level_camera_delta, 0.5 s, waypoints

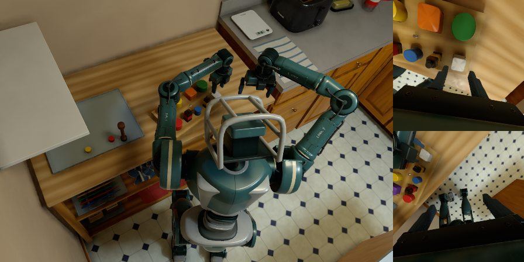R 342 1007 816, 0 100 1, 100 0 0, 110. L 220 1180 979, 1 100 0, 73 -1 69, 48. Base. Camera 1299, 8 85 52, 100 -10 0

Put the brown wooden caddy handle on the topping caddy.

R500500500 L500500500 B505489510
